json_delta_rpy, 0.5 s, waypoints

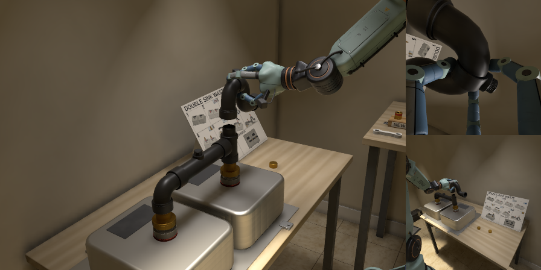R 549 90 430, 96 -21 -17, 17 -4 99, 46, tips 0 -35 146, 26 15 145, -24 14 145. Base. Camera 197 1108 725, 38 -84 -39, -92 -40 -5

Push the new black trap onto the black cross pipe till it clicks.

{"arm": {"position": {"x": 0.3, "y": -0.2, "z": -8.4}, "rotation": {"roll": -0.3, "pitch": 0.4, "yaw": 0.1}, "grip": 0.22, "thumb": {"thumb_x": 0.0, "thumb_y": 32.0, "thumb_z": -14.0}, "index": {"index_x": -29.0, "index_y": -23.0, "index_z": -19.0}, "middle": {"middle_x": 28.0, "middle_y": -22.0, "middle_z": -19.0}}, "base": {"forward": 0.1, "left": 0.0, "turn_left": 0.0}}
